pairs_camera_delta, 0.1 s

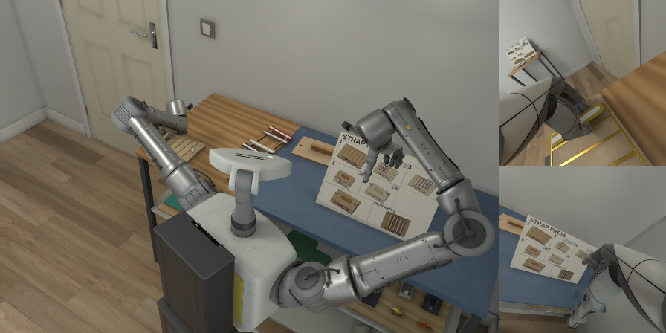R 380 8 1331, -4 76 64, 77 -39 51, 104, tips 9 -10 133, 25 112 135, 7 113 135, -11 113 131. L -380 -148 2035, 1 68 73, 83 41 -39, 23, tips 15 -31 134, 25 -71 135, 7 -70 135, -10 -44 69. Base. Camera 1258, 4 -76 -65

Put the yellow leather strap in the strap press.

R: position x=+0 y=+0 z=+0 thumb thumb_x=+0 thumb_y=+0 thumb_z=+0 index index_x=+0 index_y=+0 index_z=+0 ring ring_x=+0 ring_y=+0 ring_z=+0 | L: position x=+0 y=+0 z=+1 rotation rx=-0.1 ry=+0.7 rz=+0.5 grip=-4 thumb thumb_x=+0 thumb_y=-2 thumb_z=+0 index index_x=+0 index_y=+1 index_z=+0 middle middle_x=+0 middle_y=+1 middle_z=-1 ring ring_x=+0 ring_y=+0 ring_z=-1 | base forward=+0 left=+0 turn_left=+0.0
